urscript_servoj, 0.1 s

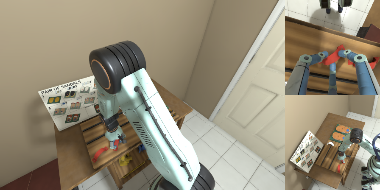R joints 7 28 125 2 20 -65, 369 -48 43, -1 0 -100, 56 83 -1, 31, tips 0 -22 147, 23 13 147, -20 12 147. Torso joints 278. Base. Camera 23 142 737, 46 -61 -65, -80 -60 0
servoj([0.1190, 0.4803, 2.1856, 0.0406, 0.3495, -1.1368])
rq_move(199)
set_thumb([0.000, -0.022, 0.147])
set_index([0.023, 0.013, 0.147])
set_middle([-0.020, 0.012, 0.147])
set_torso([0.278])
set_base([0.000, 0.000, 0.0000])

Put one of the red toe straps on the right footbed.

rq_move(206)
set_thumb([0.000, -0.019, 0.145])
set_middle([-0.017, 0.009, 0.146])
